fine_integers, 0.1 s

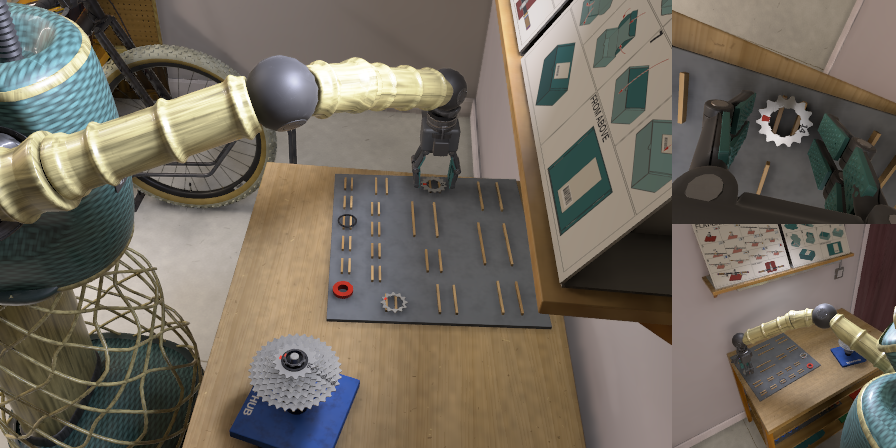R 809 291 40, 0 0 -100, 99 12 0, 68. Camera 766 -997 1044, -10 73 -67, 99 15 1
80906,29126,3989,20806,23508,-11,6772

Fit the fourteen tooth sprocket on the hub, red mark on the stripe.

81029,29018,3229,20810,23499,-4,6774
